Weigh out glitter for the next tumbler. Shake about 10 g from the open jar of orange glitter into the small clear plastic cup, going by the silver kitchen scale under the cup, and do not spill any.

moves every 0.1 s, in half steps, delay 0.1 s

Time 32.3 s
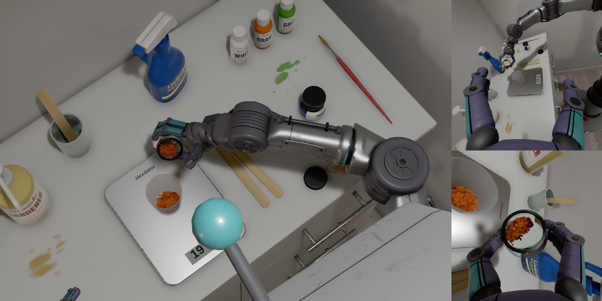C569 R472766352422561513453429552042t500471596i508523597m492525597e558743330 L454721272558539571557544430083t500550596i508451597m492451597e439728192

R534496533470546507500
R534496533471548508500
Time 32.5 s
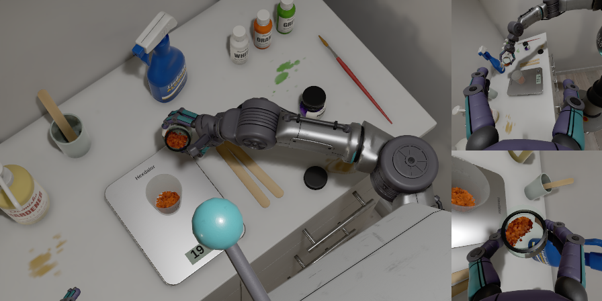C569 R475766356423561519465435567042t500471596i508523597m492525597e561742330 L454721272558539571557543430083t500550596i508451597m492451597e439728192

R532498532474550507500
R532498532476552508500
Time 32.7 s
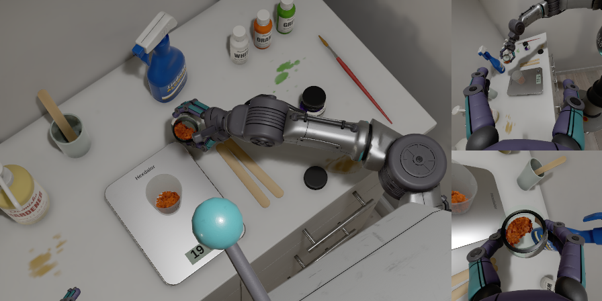C569 R479766360426561527480441578042t500471596i508523597m492525597e563741330 L454721272558539571557543430083t500550596i508451597m492451597e439728192

R532498532476552511500e519500500
R533500530478552512500e516506501
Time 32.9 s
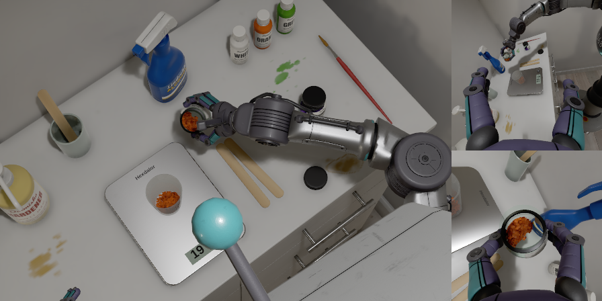C569 R482766363429561536498448585042t500471596i508523597m492525597e565741330 L454721272558539571557543430083t500550596i508451597m492451597e439728192

R532502532481552512500
R532500532483554513500
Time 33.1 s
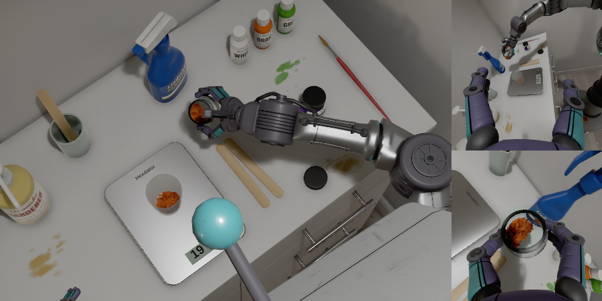C569 R486766367434561544516454587042t500471596i508523597m492525597e567741330 L454721272558539571557544430083t500550596i508451597m492451597e439728192

R532502532483554513500
R534502533484554514500
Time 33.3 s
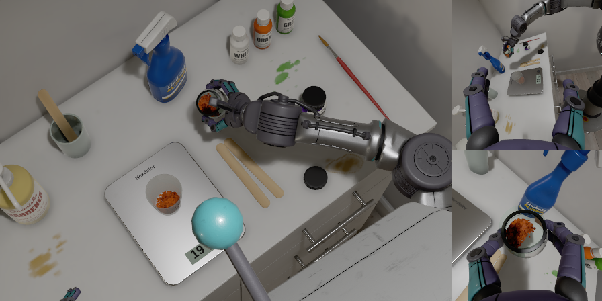C569 R489766371441561553536461585042t500471596i508523597m492525597e567741330 L454721272558539571557543430083t500550596i508451597m492451597e439728192

R535504534486554515500
R534506536488554516500
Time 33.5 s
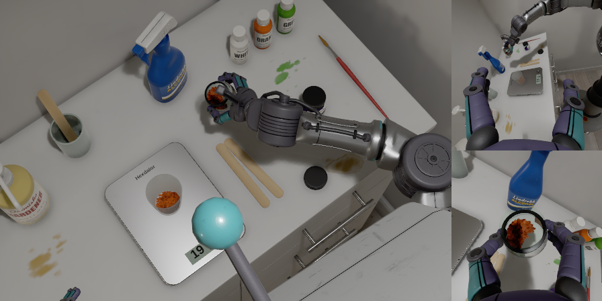C569 R493767374450562561554468578042t500471596i508523597m492525597e567741330 L454721272558539571557543430083t500550596i508451597m492451597e439728192

R534508536489554517500
R536512537492554516500e492516502
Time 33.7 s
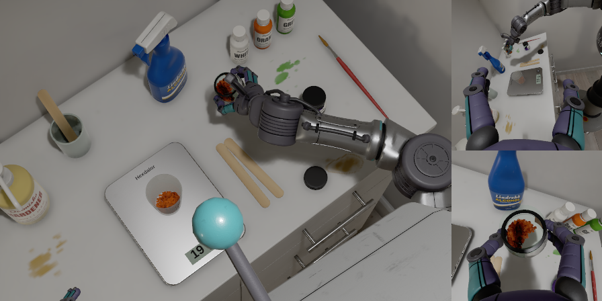C569 R497768379459561567570475566042t500471596i508523597m492525597e567742330 L454721272558539571557543430083t500550596i508451597m492451597e439728192

R538516538492554516500
R538524541492554516500
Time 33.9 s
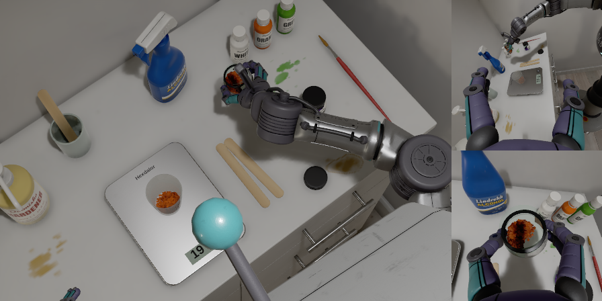C569 R501769383469561573584481551042t500471596i508523597m492525597e566744330 L454721272558539571557543430083t500550596i508451597m492451597e439728192

R540534542494554517500
R538550538496550518500
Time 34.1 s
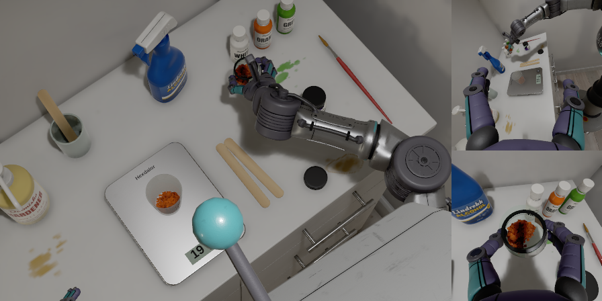C569 R506773388481561576593488534042t500471596i508523597m492525597e564745330 L454721272558539571557543430083t500550596i508451597m492451597e439728192

R530566531497544520500
R518570521498532515500
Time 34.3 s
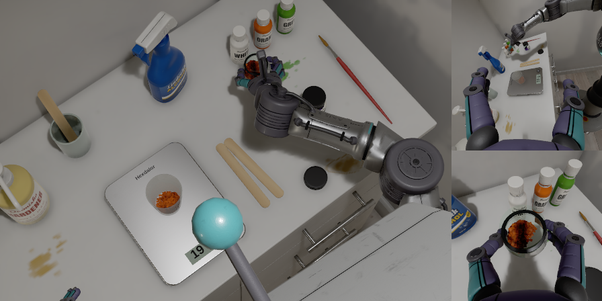C569 R509780391489561578598495517042t500471596i508523597m492525597e562749330 L454721272558539571557543430083t500550596i508451597m492451597e439728192

R508566510498518511500
R503554502499508506500
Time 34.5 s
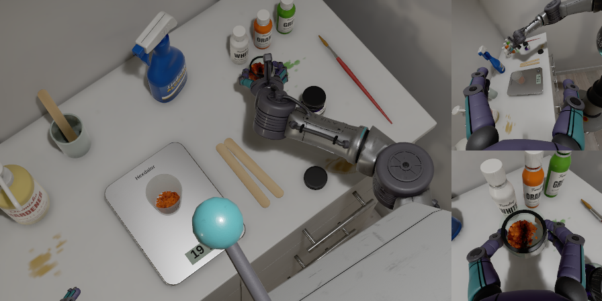C569 R510787393493562578599499510042t500471596i508523597m492525597e560752329 L454721272558539571557543430083t500550596i508451597m492451597e439728192

R503540499
R500524500
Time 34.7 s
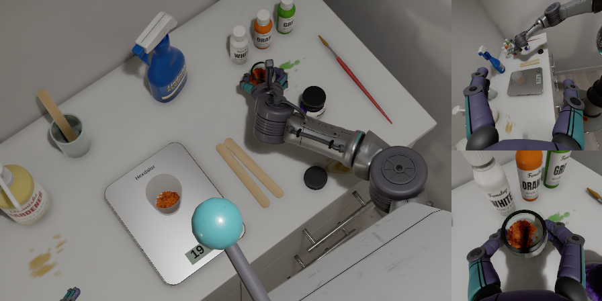C569 R510792393493562578600500509042t500471596i508523597m492525597e559754329 L454721272558539571557543430083t500550596i508451597m492451597e439728192

R500512500
hold
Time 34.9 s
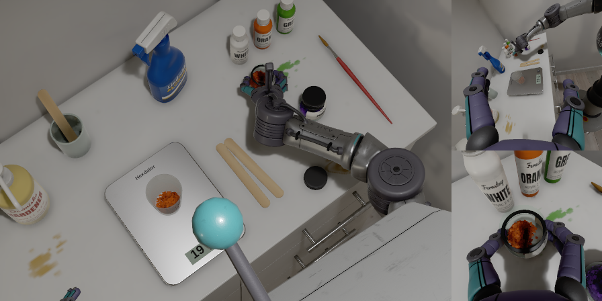C569 R510793393493562578600500509042t500471596i508523597m492525597e559755329 L454721272558539571557543430083t500550596i508451597m492451597e439728192

hold
R500500500
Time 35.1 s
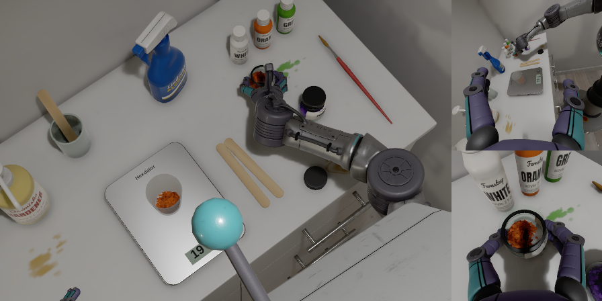C569 R510793393493562578600500509042t500471596i508523597m492525597e559755329 L454721272558539571557543430083t500550596i508451597m492451597e439728192

hold
Rt500515498i500489498m500489498
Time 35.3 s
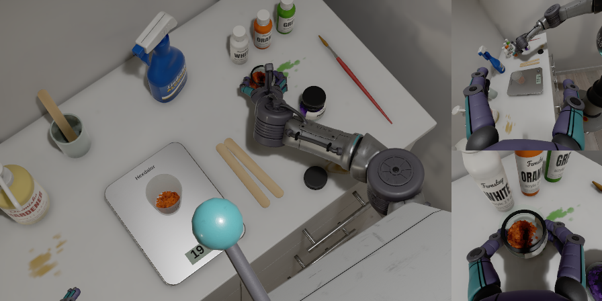C569 R510793393493562578600500509042t500471596i508523597m492525597e559755329 L454721272558539571557543430083t500550596i508451597m492451597e439728192

Rt500507499i500495499m500495499
Rt500499500i500501500m500500501
Rm500501500
Rt500499500
Ri500501500m500501500
Rt500498500i500502500m500502500
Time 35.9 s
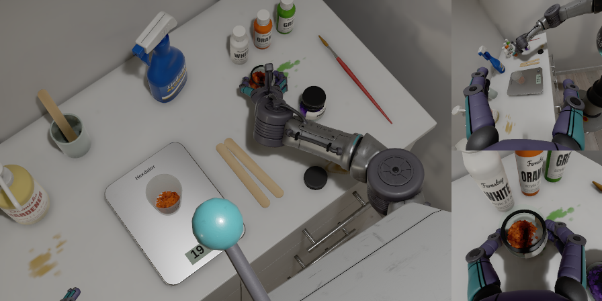C569 R510793393493562578600500509047t500468596i508526597m492527597e559755329 L454721272558539571557543430083t500550596i508451597m492451597e439728192

Rt500495500i500507500m500506500
Rt500492500i500511500m500509500
Rt500490500i500513500m500512500
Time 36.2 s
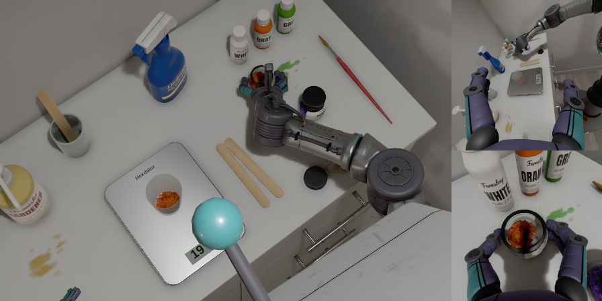C569 R510793393493562578600500509056t500464596i508531597m492532597e559755329 L454721272558539571557543430083t500550596i508451597m492451597e439728192

Rt500492500i500511500m500510500
Rt500496500i500506500
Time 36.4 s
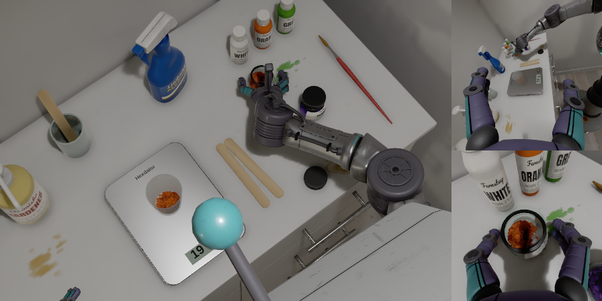C569 R510793393493562578600500509069t500458596i508538597m492539597e559755329 L454721272558539571557543430083t500550596i508451597m492451597e439728192

Rt500499500
Rt500501500
hold
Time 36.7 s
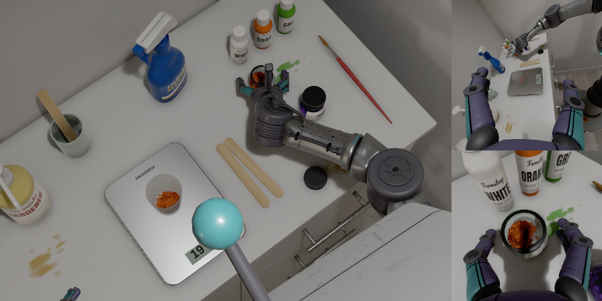C569 R510793393493562578600500509072t500458596i508541597m492541597e559755329 L454721272558539571557543430083t500550596i508451597m492451597e439728192

R502486482
R503466462e533492504
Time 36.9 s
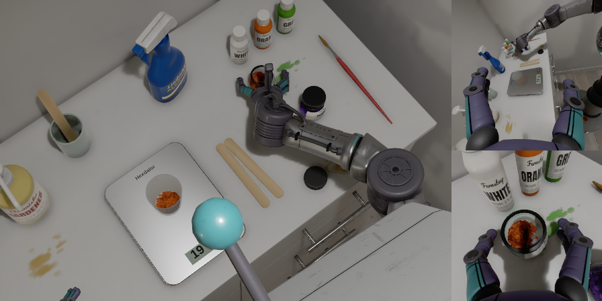C569 R510791390493562578600500509071t500458596i508541597m492541597e560754329 L454721272558539571557543430083t500550596i508451597m492451597e439728192

R505444447
R506430438
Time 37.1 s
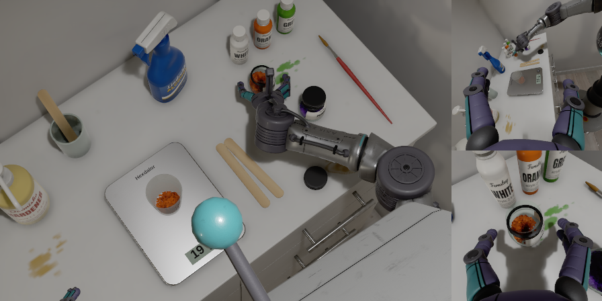C569 R511787386493562578600500509071t500458596i508541597m492541597e564753330 L454721272558539571557543430083t500550596i508451597m492451597e439728192

R506420438e534476502
R506418442e522472502
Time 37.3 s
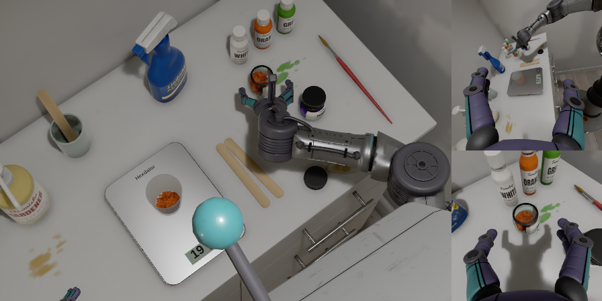C569 R512778379493562578600500509071t500458596i508541597m492541597e568750330 L454721272558539571557543430083t500550596i508451597m492451597e439728192

R505422454e513472501
R503432464e506470501
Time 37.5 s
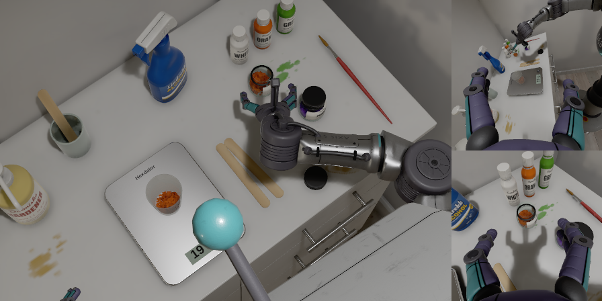C569 R512770374493562578600500509071t500458596i508541597m492541597e570747330 L454721272558539571557543430083t500550596i508451597m492451597e439728192

R501456479e502480501
R501482491
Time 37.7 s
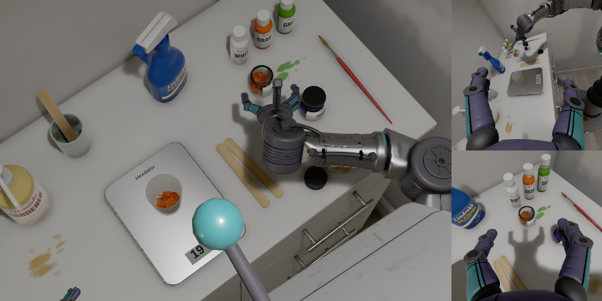C569 R512765371493562578600500509071t500458596i508541597m492541597e570744330 L454721272558539571557543430083t500550596i508451597m492451597e439728192

hold
hold
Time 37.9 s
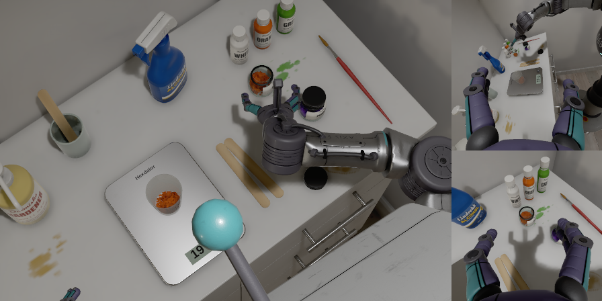C569 R512764371493562578600500509071t500458596i508541597m492541597e570744330 L454721272558539571557543430083t500550596i508451597m492451597e439728192

hold
hold
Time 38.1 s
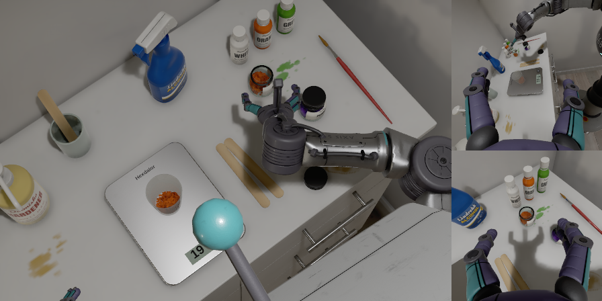C569 R512764371493562578600500509071t500458596i508541597m492541597e570744330 L454721272558539571557543430083t500550596i508451597m492451597e439728192

hold
hold
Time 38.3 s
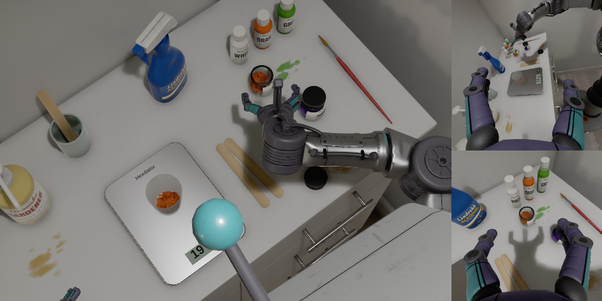C569 R512764371493562578600500509071t500458596i508541597m492541597e570744330 L454721272558539571557543430083t500550596i508451597m492451597e439728192

hold
hold
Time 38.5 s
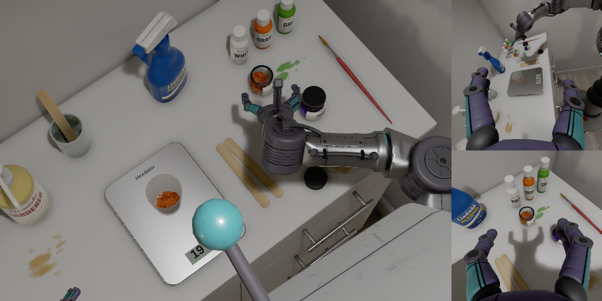C569 R512764371493562578600500509071t500458596i508541597m492541597e570744330 L454721272558539571557543430083t500550596i508451597m492451597e439728192

done
